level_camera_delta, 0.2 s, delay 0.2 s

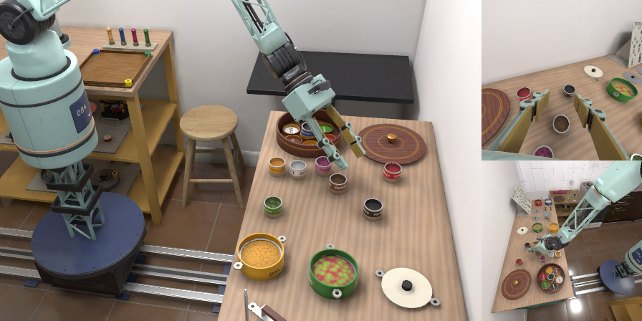R 273 911 1131, 54 64 -55, -71 0 -70, 68. Camera 1050, -3 63 78, 100 4 0

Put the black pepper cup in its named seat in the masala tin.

R535530421498501498500
